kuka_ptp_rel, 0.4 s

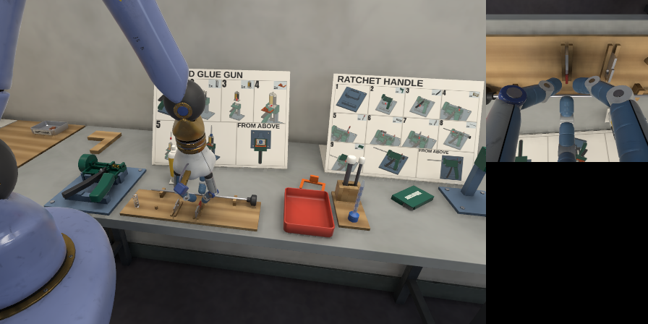R joints 35 21 -14 136 43 18 -138, 318 -241 40, 20 -3 -98, 64 76 11, 16, tips 0 -16 147, 14 8 146, -14 8 146. Torso joints 475. Base. Camera -222 -314 443, 86 -5 -50, -4 -100 2

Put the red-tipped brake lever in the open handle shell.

PTP_REL {A1 4.48, A2 2.57, A3 4.72, A4 0.28, A5 4.73, A6 -2.90, A7 -5.28}
GRIP(16.5)
